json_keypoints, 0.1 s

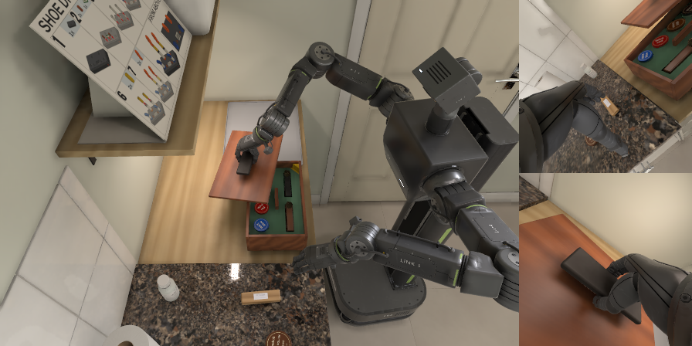R 606 -128 176, -2 3 -100, 94 -34 -3, 24, tips 13 20 104, 20 58 105, 5 55 104, -9 36 47, -19 36 42. L 469 284 190, -1 0 -100, -97 25 1, 81, tips 13 10 103, 18 -89 104, 3 -90 105, -11 -90 102, -24 -88 86. Base. Camera 645 666 1088, -6 -62 -78, -99 14 -3
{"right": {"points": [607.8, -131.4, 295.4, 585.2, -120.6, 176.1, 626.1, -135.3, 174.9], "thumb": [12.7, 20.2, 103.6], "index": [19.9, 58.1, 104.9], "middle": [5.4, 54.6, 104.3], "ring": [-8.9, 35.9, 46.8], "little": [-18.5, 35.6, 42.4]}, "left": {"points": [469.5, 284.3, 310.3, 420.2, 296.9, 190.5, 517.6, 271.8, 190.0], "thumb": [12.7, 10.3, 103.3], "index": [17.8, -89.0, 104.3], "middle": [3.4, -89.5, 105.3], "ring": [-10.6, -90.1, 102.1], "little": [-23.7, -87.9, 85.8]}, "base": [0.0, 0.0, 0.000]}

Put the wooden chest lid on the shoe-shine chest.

{"right": {"points": [559.5, -65.0, 297.6, 540.7, -55.6, 178.6, 568.4, -62.1, 177.2], "thumb": [13.7, 35.3, 100.5], "index": [18.8, 48.4, 102.9], "middle": [5.2, 44.7, 99.4], "ring": [-9.1, 36.1, 46.8], "little": [-18.2, 35.6, 42.4]}, "left": {"points": [468.9, 284.2, 310.5, 419.7, 296.8, 190.7, 517.2, 271.8, 190.4]}, "base": [0.2, 0.0, 0.000]}
